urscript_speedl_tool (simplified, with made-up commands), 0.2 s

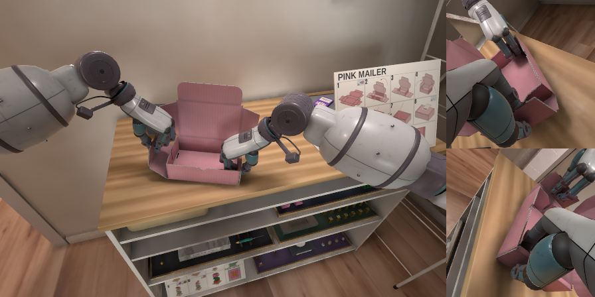R 47 484 461, 2 98 20, -99 0 10, 3, tips 22 45 153, 31 68 154, 7 69 154. L -196 423 500, -11 98 18, -99 -12 3, 2, tips 21 -36 153, 30 -56 153, 6 -60 154. Base. Head 0 41. Camera 513, 0 65 76, 100 0 0

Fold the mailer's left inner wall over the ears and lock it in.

right: speedl(in_tool([0.000, 0.000, 0.000, 0.00, 0.00, 0.00]), a=5)
right: rq_move(255)
right: set_thumb([0.000, 0.000, 0.000])
right: set_index([0.000, 0.000, 0.000])
right: set_middle([0.000, 0.000, 0.000])
left: speedl(in_tool([-0.002, 0.022, -0.006, 0.09, -0.01, 0.02]), a=5)
left: rq_move(244)
left: set_thumb([-0.004, 0.020, -0.003])
left: set_index([-0.001, -0.013, -0.002])
left: set_middle([0.000, -0.017, -0.001])
set_base([0.000, 0.000, 0.00])
set_head([0.00, 0.00])
